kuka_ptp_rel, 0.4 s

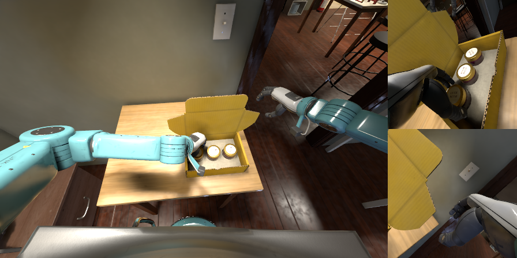R joints 51 70 -64 112 32 -21 42, 540 -265 957, 41 20 -89, 80 40 45, 53, tips 15 13 125, 21 81 126, 4 81 125. L joints 62 24 -93 113 19 -72 70, 400 -8 838, 1 -2 -100, -88 47 -2, 66, tips 15 -6 124, 21 -87 125, 4 -87 125. Torso joints 325. Base. Camera 135 1 1370, 58 1 -81, 1 -100 0

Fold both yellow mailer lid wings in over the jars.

R: PTP_REL {A1 0.04, A2 0.02, A3 -0.02, A4 -0.01, A5 0.06, A6 0.02, A7 -0.03}
R: GRIP(53.7)
L: PTP_REL {A1 -2.72, A2 14.39, A3 1.71, A4 17.70, A5 -11.09, A6 -1.96, A7 5.53}
L: GRIP(58.3)
L: SET_thumb({thumb_x 0.0, thumb_y -3.0, thumb_z 0.1})
L: SET_index({index_x 0.0, index_y 3.7, index_z 0.0})
L: SET_middle({middle_x 0.0, middle_y 1.8, middle_z 1.0})
